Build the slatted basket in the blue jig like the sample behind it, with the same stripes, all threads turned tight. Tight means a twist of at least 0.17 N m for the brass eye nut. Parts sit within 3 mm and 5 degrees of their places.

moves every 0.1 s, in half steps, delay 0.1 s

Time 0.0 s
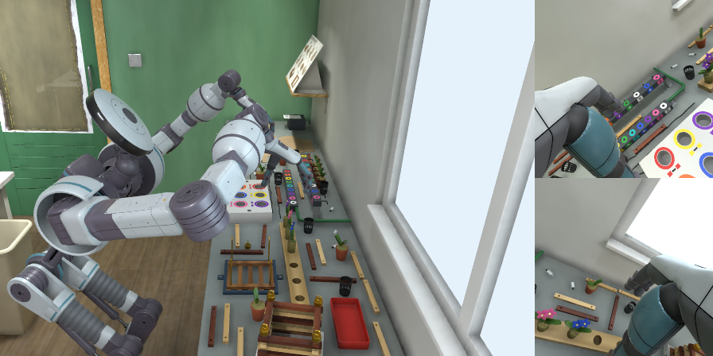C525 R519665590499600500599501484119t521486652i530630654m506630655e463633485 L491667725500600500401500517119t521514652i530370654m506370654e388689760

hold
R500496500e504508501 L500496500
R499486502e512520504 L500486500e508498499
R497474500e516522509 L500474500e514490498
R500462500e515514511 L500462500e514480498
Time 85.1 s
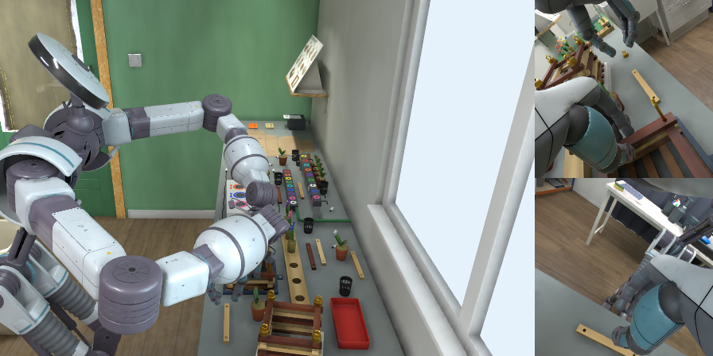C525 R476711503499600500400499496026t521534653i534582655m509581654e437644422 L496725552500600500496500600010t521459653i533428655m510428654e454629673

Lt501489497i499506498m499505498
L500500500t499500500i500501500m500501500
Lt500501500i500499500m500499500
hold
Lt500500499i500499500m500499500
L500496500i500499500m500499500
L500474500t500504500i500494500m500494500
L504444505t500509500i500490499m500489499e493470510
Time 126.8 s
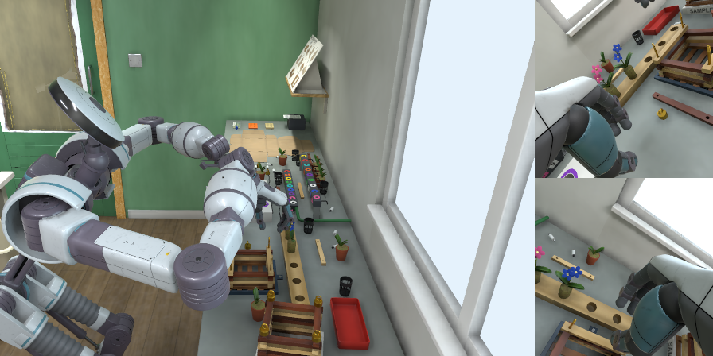C525 R508691568499600501600501497036t521529653i534586655m509586654e467659456 L480714639500600500408500539036t522470653i534414655m509413654e376669732

Re489434487
Re488432489
Re486432492
Re488440496
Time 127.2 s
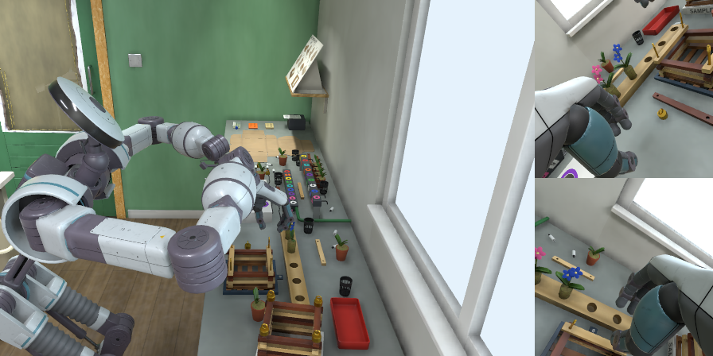C525 R508691568499600501600501497036t521529653i534586655m509586654e465645454 L480714639500600500408500539036t522470653i534414655m509413654e376669732

R503500500
R500494500501500498500
hold
hold
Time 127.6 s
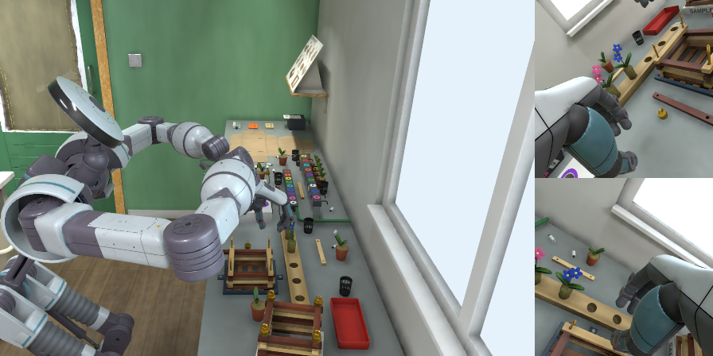C525 R508691569499600501600501497036t521529653i534586655m509586654e464638454 L480714639500600500408500539036t522470653i534414655m509413654e376669732

hold
hold
R500500500 B501503500
B502506500
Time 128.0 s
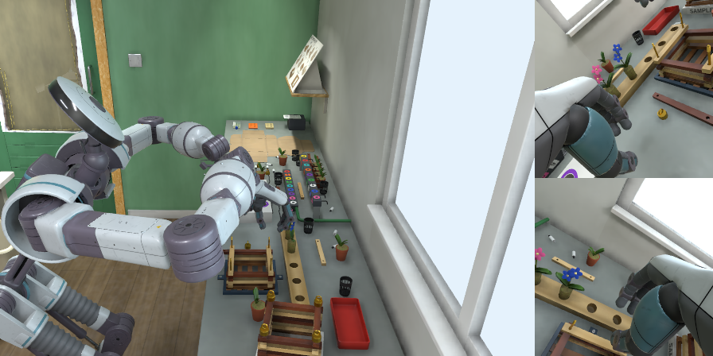C525 R508691569499600501600501497036t521529653i534586655m509586654e464638454 L480714639500600500408500539036t522470653i534414655m509413654e376669732

B503510500
B504514500
B506519500
B507522499
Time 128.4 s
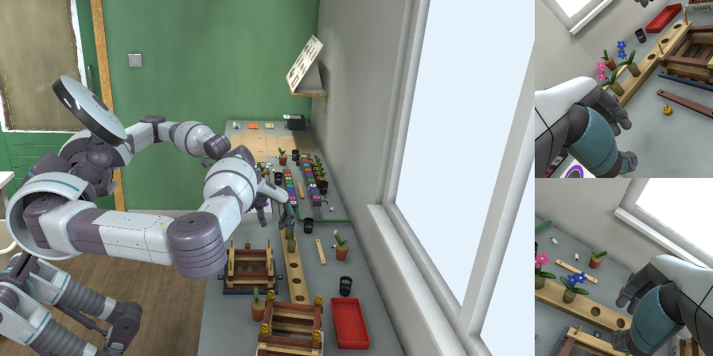C525 R509691573499600501600501497036t521529653i534586655m509586654e465638458 L481714644500600500408500539036t522470653i534414655m509413654e377669736

B508525499
B508527499
B509530500
B510533500
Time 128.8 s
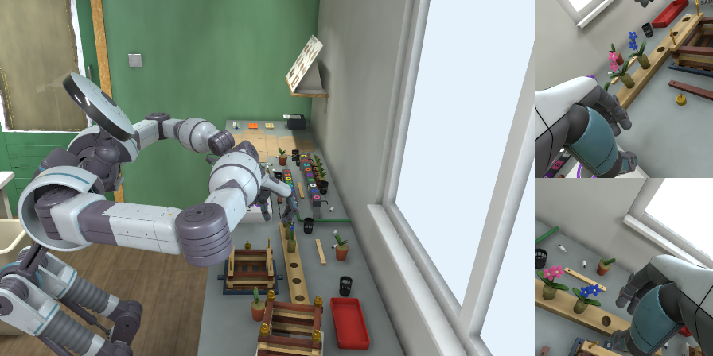C525 R512691584499600501600501497036t521529653i534586655m509586654e467638468 L484714655500600500408500539036t522470653i534414655m509413654e381669746

B511535500
B512537499
B512538499
L500500500 B512538499
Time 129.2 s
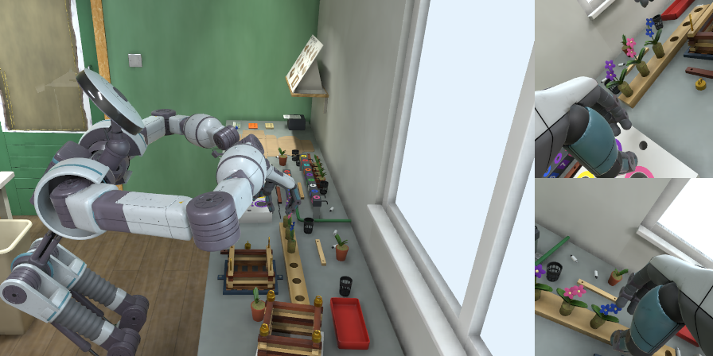C525 R517691599499600501600501497036t521529653i534586655m509586654e471638483 L489714670500600500408500539036t522470653i534414655m509413654e385669761

B512538499
B512539499
B512539499
B511538500
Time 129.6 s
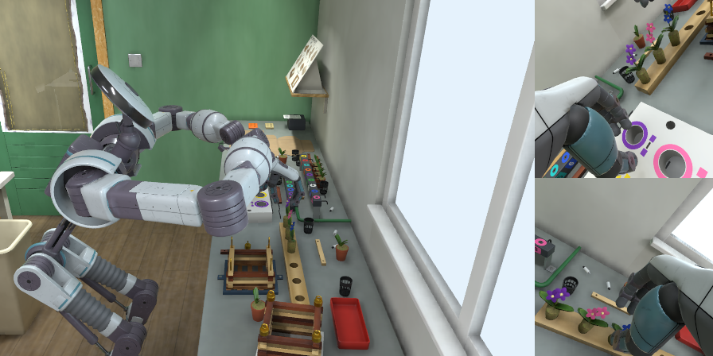C525 R521691616499600501600501496036t521529653i534586655m509586654e475638499 L493713687500600500408500540036t522470653i534414655m509413654e390669778

B511537500
B511535499
B510533499
B509530500
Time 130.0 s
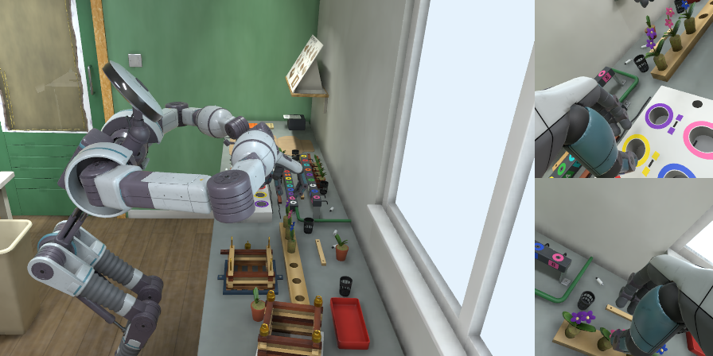C525 R525691631499600501600501496036t521529653i534586655m509586654e479638515 L497714702500600500408500540036t522470653i534414655m509413654e394669794

B509528500
B508525499
B507522499
B506518500
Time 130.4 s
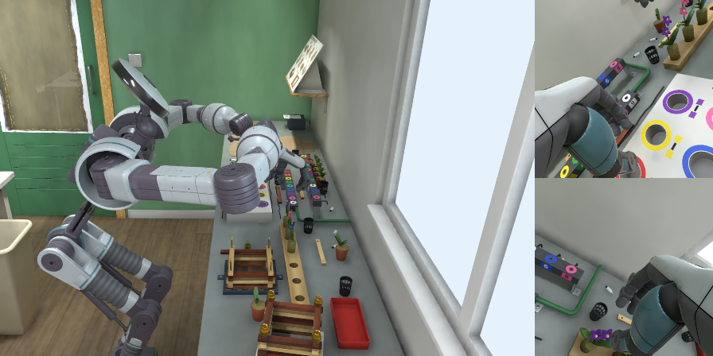C525 R529691643499600501600501496036t521529653i534586655m509586654e483638527 L501714714500600500408500540036t522470653i534414655m509413654e398669806

B505515500
B503511500
B502507500
hold
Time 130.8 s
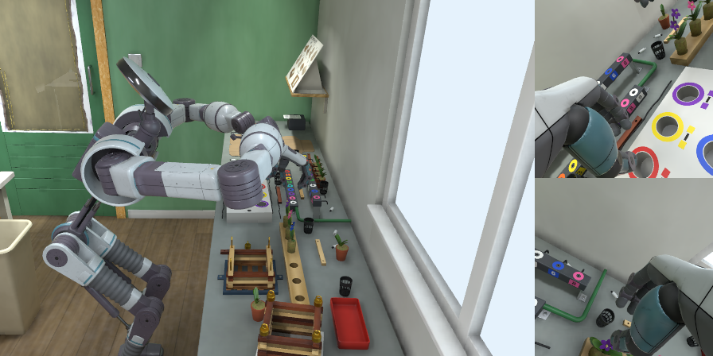C525 R530691649499600501600501496036t521529653i534586655m509586654e484638534 L503714720500600500408500540036t522470653i534414655m509413654e400669813

hold
hold
R514506481500498500500t500504500i499496500m500497500
R528514461t501503500i499498500m500499500
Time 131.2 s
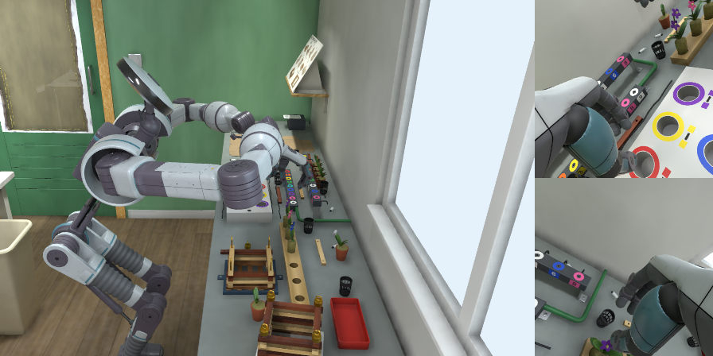C525 R531691648499600501600501496036t521529653i534586655m509586654e485638535 L503714720500600500408500540036t522470653i534414655m509413654e400669814

R545522439500496500500t501510498i499495499m500496499
R558530421500494500500t500502500i500498500m500498500e468524442
R560542415500494500500t500503500i500498500m500498500e464524441
R557550418498494499500t501509498i500494499m499495499
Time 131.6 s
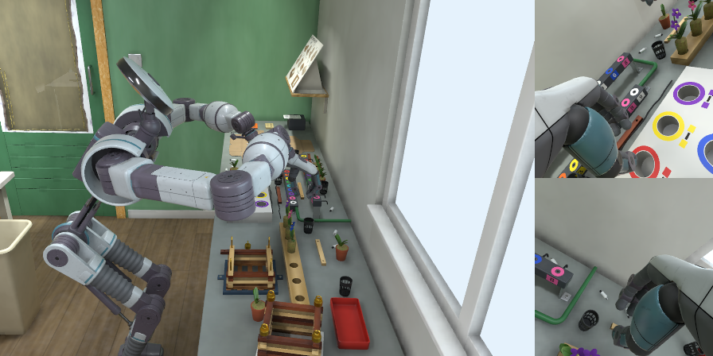C525 R541697635499600501600501500026t522536652i533581654m509582654e480642525 L503714720500600500408500540036t522470653i534414655m509413654e400669814

R558556421498496499500t500499500i501500500m500499500
R554554426501496498500i500502500
R545544439501496498500t499494502
R533532455e482512477
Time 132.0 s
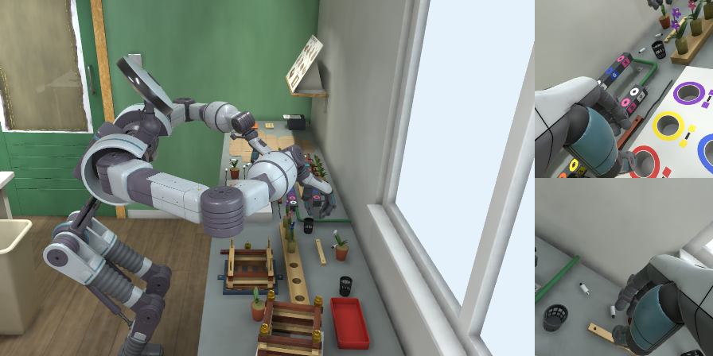C525 R553708619499600500600501503024t522536652i534581654m509581654e474650515 L503714720500600500408500540036t522470653i534414655m509413654e400669814

R517516477498498499500
hold
R499500502
hold
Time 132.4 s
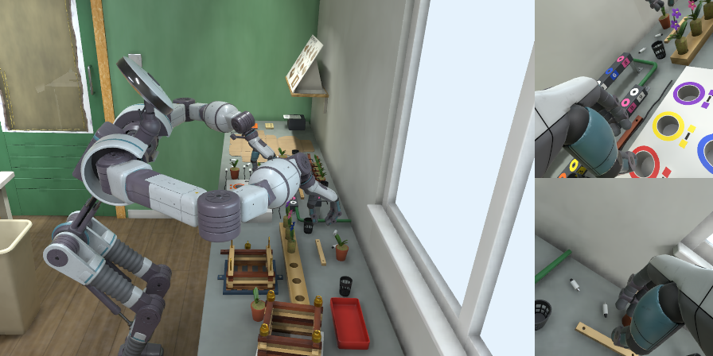C525 R556711615499600500600501505026t521534653i533582654m509581654e472651513 L503714720500600500408500540036t522470653i534414655m509413654e400669814

hold
hold
hold
R502500501
hold
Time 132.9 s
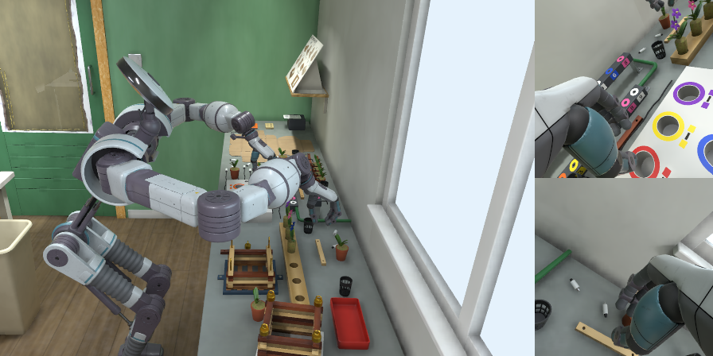C525 R556711614499600500600501505026t521534653i533582654m509581654e471652513 L503714720500600500408500540036t522470653i534414655m509413654e400669814

hold
hold
R499548502
R500600503503500500500e501546498
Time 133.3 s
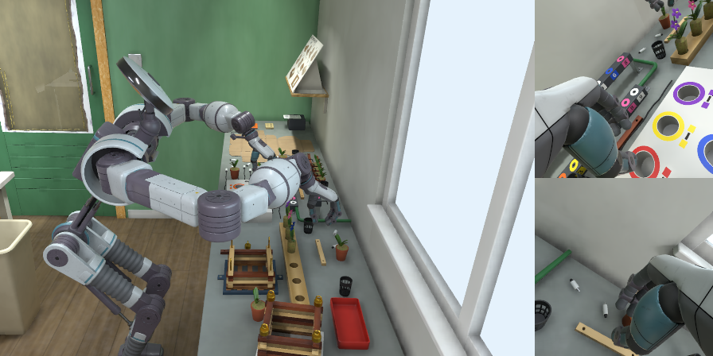C525 R557712615500600500600500505026t521534653i533582654m509581654e472652513 L503714720500600500408500540036t522470653i534414655m509413654e400669814

R500628500e503556502
R501616498500500500500e505550506
R498580499
R500540500
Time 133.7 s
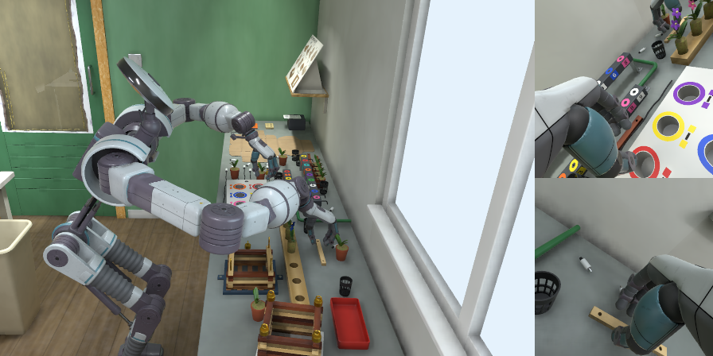C525 R556736615499600500600501505026t521534653i533582654m509581654e473662514 L503714720500600500408500540036t522470653i534414655m509413654e400669814

R500512500
hold
hold
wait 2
R500502500t500504499i500499500m500499500
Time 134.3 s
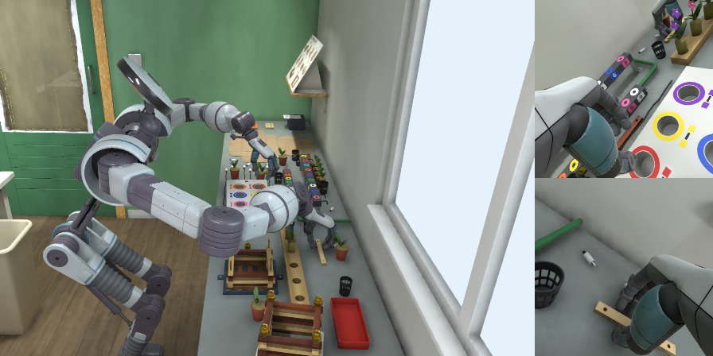C525 R556739615499600500600501505026t521535653i533582654m509581654e473665514 L503714720500600500408500540036t522470653i534414655m509413654e400669814

Rt500507499i500496500m500496500
Rt500506500
R502502501i500496500m500496500
Rt500503500i500496500m500496500
Rt500505500i500496500m500496500
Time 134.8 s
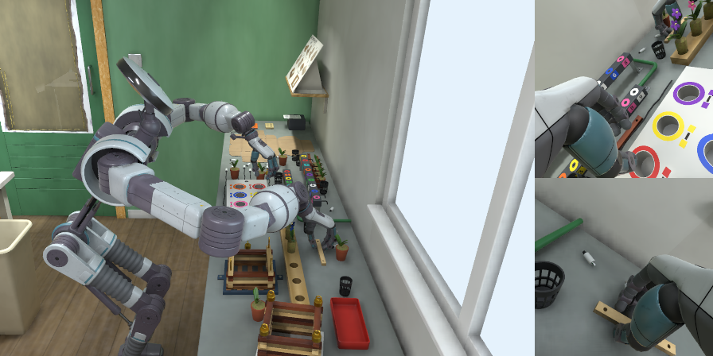C525 R556739615499600500600501505017t521540653i533577654m509576654e473665514 L502714720500600500408500540036t522470653i534414655m509413654e400669814

Ri500496500m500496500
Rt501500500i500495500m500501500
Rt501509497i500497499m500497498
Rt502518494i499494497m499493496
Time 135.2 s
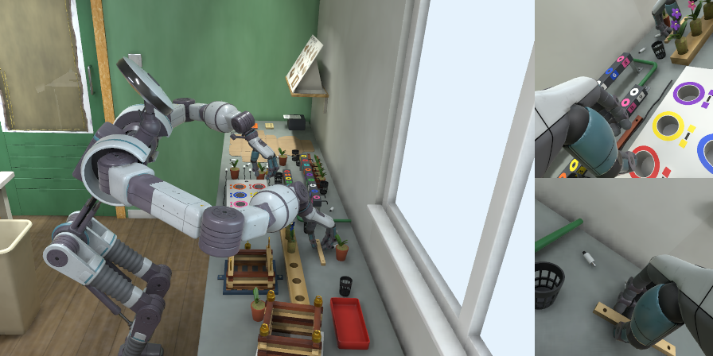C525 R556739615499600500600501505013t521540654i534574655m509575654e473665514 L502714720500600500408500540036t522470653i534414655m509413654e400669814

Rt503525491i498491496m499489496
R500498500i498490496
R498474499
R500442497t502522492
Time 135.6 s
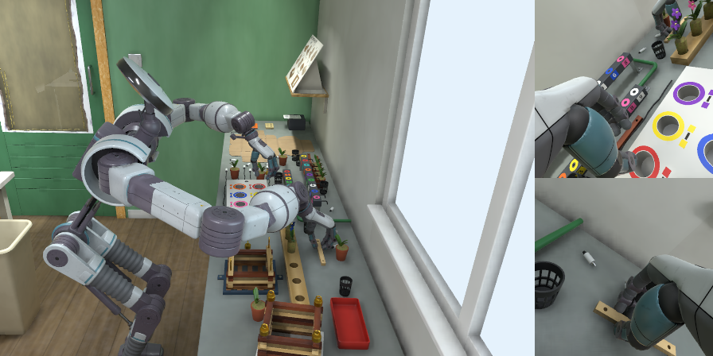C525 R556739615499600500600501505010t521543653i533574654m509574654e473665514 L503714720500600500408500540036t522470653i534414655m509413654e400669814

R493406492500496500500e486454482
R483384485500490500500e476442472
R466378472500480500500e457442457
R450388456500470500500
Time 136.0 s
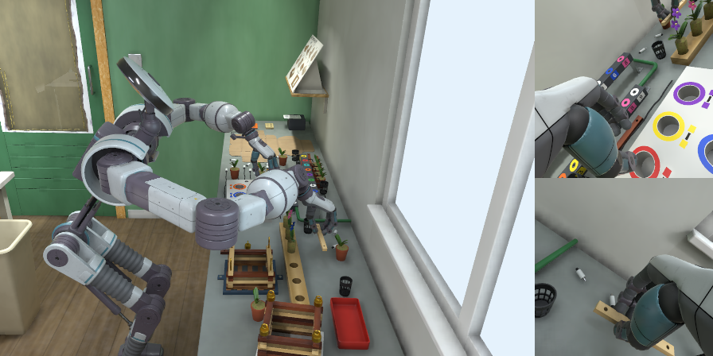C525 R554718613500600500600500510010t521543653i533574654m509574654e470656511 L503714720500600500408500540036t522470653i534414655m509413654e400669814

R440394446500462500500
R434406442500458503500
R421432432500452503500
R411462422500444503500e389504424
